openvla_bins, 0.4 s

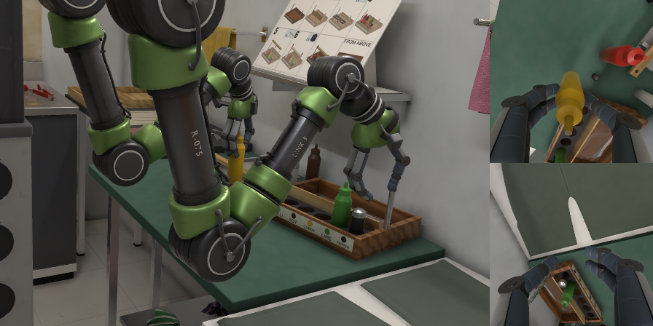R 249 46 1005, 14 92 36, -94 23 -24, 39, tips 0 -28 145, 12 27 146, -12 27 146. L -18 -36 1412, -10 95 29, 53 -20 83, 32, tips 0 24 145, 12 -25 146, -12 -24 146. Base. Camera 532, 10 -95 -28

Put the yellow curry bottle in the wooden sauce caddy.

128 128 128 128 128 128 79 128 128 128 128 128 128 128 128 128 184 141 94 125 149 134 34 128 128 128 128 128 128 128 128 128 128 128 128
